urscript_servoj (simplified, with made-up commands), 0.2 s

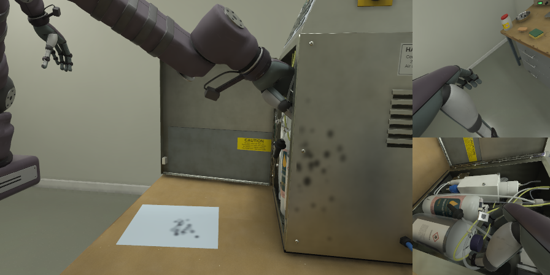R joints -22 -40 -89 107 -100 8 -10, 86 -890 233, -19 -69 -70, 97 -26 0, 23, tips 14 15 139, 15 71 141, 7 35 80, -9 32 70, -22 31 63. L joints -27 18 18 94 129 -63 -121, 482 -80 369, 0 0 -100, -100 0 0, 114, tips 15 24 137, 21 -109 141, 4 -109 141, -13 -110 136, -28 -111 118. Torso joints 520. Camera -512 -779 309, 97 15 -17, 16 -99 2
right: servoj([-0.3834, -0.6920, -1.5516, 1.8652, -1.7434, 0.1404, -0.1697])
right: rq_move(203)
right: set_thumb([0.014, 0.015, 0.139])
right: set_index([0.015, 0.071, 0.141])
right: set_middle([0.007, 0.035, 0.080])
right: set_ring([-0.009, 0.032, 0.070])
right: set_little([-0.022, 0.031, 0.063])
left: servoj([-0.4764, 0.3093, 0.3221, 1.6384, 2.2530, -1.0920, -2.1046])
left: rq_move(0)
left: set_thumb([0.015, 0.024, 0.137])
left: set_index([0.021, -0.109, 0.141])
left: set_middle([0.004, -0.109, 0.141])
left: set_ring([-0.013, -0.110, 0.136])
left: set_little([-0.028, -0.111, 0.118])
set_torso([0.520])

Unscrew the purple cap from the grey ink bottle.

right: servoj([-0.4084, -0.8056, -1.4908, 1.8819, -1.9988, 0.3043, 0.0372])
right: rq_move(191)
right: set_thumb([0.014, 0.011, 0.140])
right: set_index([0.015, 0.072, 0.141])
right: set_middle([0.007, 0.036, 0.080])
right: set_ring([-0.009, 0.033, 0.070])
